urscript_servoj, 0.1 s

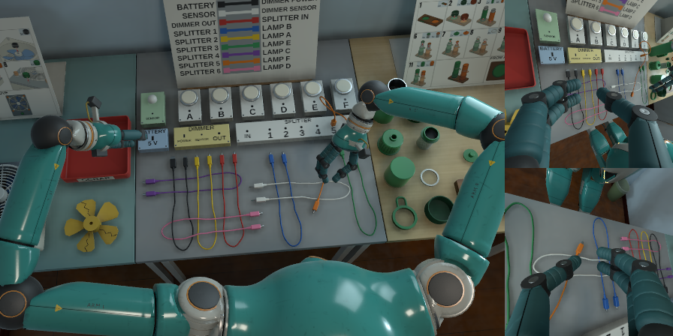R joints 126 63 -110 98 -28 72 118, 405 -99 115, -55 40 -73, 1 88 48, 21, tips 0 -19 145, 12 19 146, -12 19 147. L joints 87 114 -50 103 -47 71 -79, 480 366 276, 32 -47 -82, -16 -88 44, 21, tips 0 19 145, 12 -18 147, -12 -18 147. Torso joints 392. Base. Camera -16 144 1270, 37 -4 -93, -9 -100 0
servoj([2.2016, 1.1050, -1.9191, 1.7082, -0.4916, 1.2491, 2.0525]) # right
rq_move(213) # right
set_thumb([0.000, -0.019, 0.145]) # right
set_index([0.012, 0.019, 0.146]) # right
set_middle([-0.012, 0.019, 0.147]) # right
servoj([1.5271, 1.9928, -0.8653, 1.8004, -0.8209, 1.2318, -1.3780]) # left
rq_move(213) # left
set_thumb([0.000, 0.019, 0.145]) # left
set_index([0.012, -0.018, 0.147]) # left
set_middle([-0.012, -0.018, 0.147]) # left
set_torso([0.392])
set_base([0.000, 0.000, 0.0000])

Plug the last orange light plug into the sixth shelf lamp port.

servoj([2.0935, 0.9957, -1.9399, 1.6063, -0.3902, 1.3268, 2.0996]) # right
servoj([1.5273, 1.9935, -0.8655, 1.8004, -0.8197, 1.2316, -1.3787]) # left
rq_move(212) # left
set_index([0.012, -0.018, 0.146]) # left
set_middle([-0.012, -0.018, 0.146]) # left
